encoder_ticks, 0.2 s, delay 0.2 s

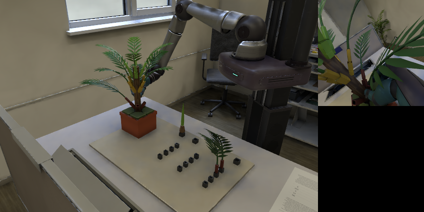R joints 62 81 10 76 69 70 -78, 489 -223 175, 17 91 -37, 98 -18 1, 3, tips 15 34 124, 16 58 126, 7 45 62, -10 43 56, -22 42 51. Torso joints 825. Base. Camera 666 879 673, -22 -86 -45, -97 25 -1
2751,2969,2163,2915,2834,2842,1164,3,15,34,124,16,58,126,7,45,62,-10,43,56,-22,42,51,825,0,0,2048

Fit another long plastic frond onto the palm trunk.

2751,2968,2163,2916,2834,2842,1164,11,15,28,124,15,65,126,7,44,69,-10,41,62,-21,40,55,825,0,0,2048
